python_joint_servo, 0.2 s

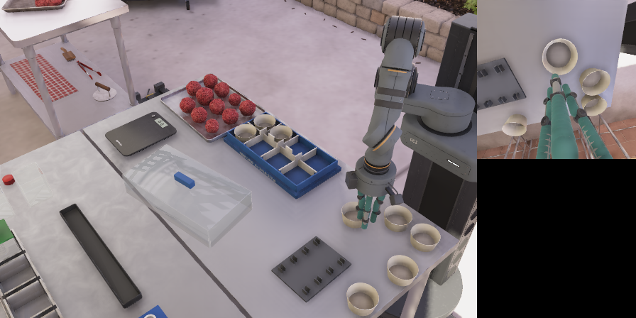R joints 63 -94 32 116 -9 37 81, 417 32 63, 0 0 -100, -87 -50 0, 26. Torso joints 784. Base. Camera 1218 541 1092, -44 -60 -66, -78 62 -5
arm.servo_j([1.098, -1.638, 0.554, 2.028, -0.163, 0.653, 1.418])
arm.gripper.move(0.026)
torso.move(0.784)
base.move(0.000, 0.000, 0.000)

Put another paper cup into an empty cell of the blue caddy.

arm.servo_j([1.111, -1.638, 0.539, 2.042, -0.160, 0.652, 1.403])
